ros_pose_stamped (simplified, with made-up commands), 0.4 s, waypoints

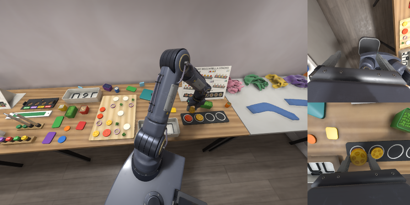R -127 -588 873, 1 1 -100, -89 -45 -1, 53. L 334 270 1249, 0 0 -100, 0 -100 0, 110. Base. Head -70 52. Camera -4 -72 1523, 21 -58 -79, -94 -34 0
right_pose: {position: {x: -0.1271, y: -0.5880, z: 0.8735}, orientation: {x: -0.851, y: 0.524, z: 0.000, w: 0.006}}
right_gripper: {position: 0.0532}
left_pose: {position: {x: 0.3341, y: 0.2701, z: 1.2489}, orientation: {x: 1.000, y: 0.000, z: -0.001, w: 0.000}}
left_gripper: {position: 0.1100}
base: {forward: 0.0000, left: 0.0000, turn_left: 0.000}
head: {pan: -1.224, tilt: 0.907}

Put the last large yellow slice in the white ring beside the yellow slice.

right_pose: {position: {x: -0.2826, y: -0.6323, z: 0.8471}, orientation: {x: -0.834, y: 0.552, z: -0.001, w: -0.001}}
right_gripper: {position: 0.0527}
left_pose: {position: {x: 0.3330, y: 0.2696, z: 1.2493}, orientation: {x: 1.000, y: 0.000, z: 0.000, w: 0.000}}
base: {forward: 0.0002, left: 0.0000, turn_left: 0.000}
head: {pan: -1.222, tilt: 0.906}
